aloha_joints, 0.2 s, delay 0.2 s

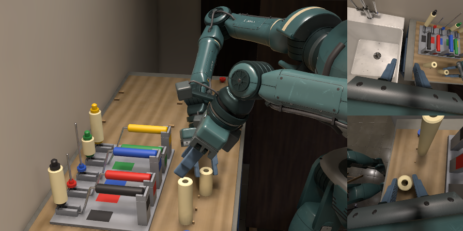R joints 81 73 -110 125 -89 40 -36, 346 -187 81, 9 54 -84, 99 -17 0, 38. L joints 122 39 -110 109 -84 56 35, 506 84 323, 44 -31 -84, -58 -82 0, 44. Torso joints 479. Base. Camera 758 752 807, -29 -83 -48, -94 34 -2
[2.137, 0.679, -1.923, 1.899, -1.473, 0.974, 0.617, 0.40, 1.412, 1.269, -1.913, 2.181, -1.556, 0.699, -0.627, 0.34, 0.479, 0.000, 0.000, 0.000]

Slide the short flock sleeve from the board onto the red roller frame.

[2.137, 0.680, -1.923, 1.899, -1.473, 0.974, 0.617, 0.40, 1.422, 1.276, -1.905, 2.191, -1.549, 0.712, -0.622, 0.26, 0.479, 0.000, 0.000, 0.000]
